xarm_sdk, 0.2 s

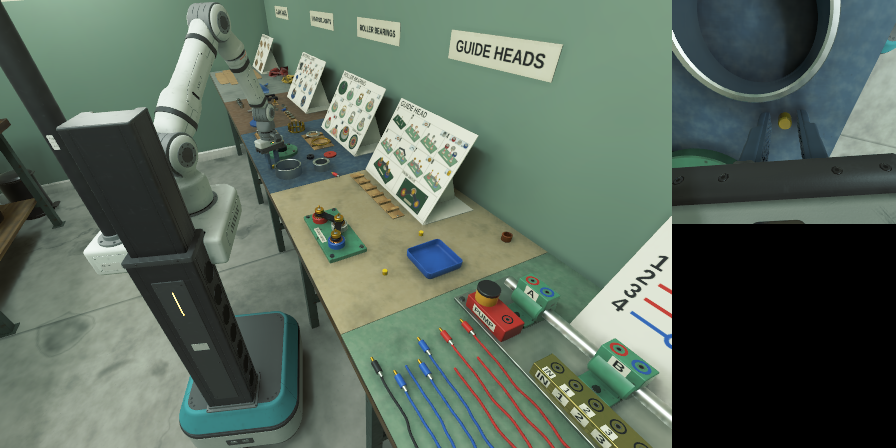R 505 -201 14, -1 -1 -100, -61 79 0, 26. Base. Camera -805 -400 637, 80 -3 -59, -8 -99 -6
arm.set_servo_cartesian([505.3, -201.0, 14.1, -180.0, -0.6, -142.2])
arm.set_gripper_position(203)
base.move(0.0, 0.0, 0.0)

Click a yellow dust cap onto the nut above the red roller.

arm.set_servo_cartesian([504.5, -200.7, 14.9, -180.2, -0.1, -142.2])
arm.set_gripper_position(49)
